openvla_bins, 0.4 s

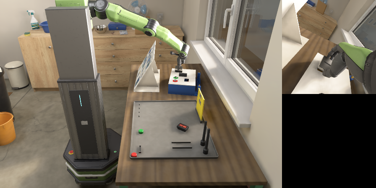R 297 -211 1785, -4 81 59, 22 -57 80, 45, tips 16 15 124, 24 75 126, 6 74 125, -10 43 56. Base. Camera 825, -2 -87 -49

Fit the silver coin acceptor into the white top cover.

129 129 127 129 129 126 80 128 128 128 128 128 128 128 128 128 128 128 128 128 128 128
